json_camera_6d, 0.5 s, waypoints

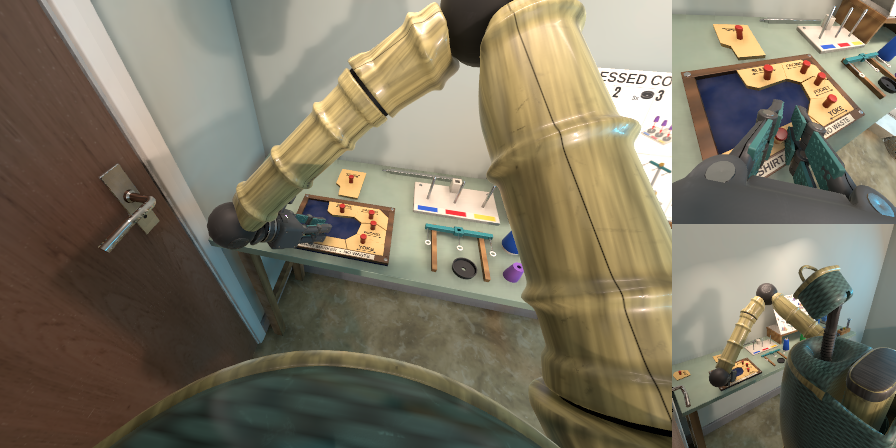R -42 14 674, 64 5 76, 59 60 -54, 14. Camera 1359, 0 -67 -74
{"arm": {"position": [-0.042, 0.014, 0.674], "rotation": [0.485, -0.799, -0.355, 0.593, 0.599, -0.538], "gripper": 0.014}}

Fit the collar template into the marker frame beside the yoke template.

{"arm": {"position": [-0.042, 0.014, 0.674], "rotation": [0.485, -0.799, -0.356, 0.593, 0.599, -0.537], "gripper": 0.028}}
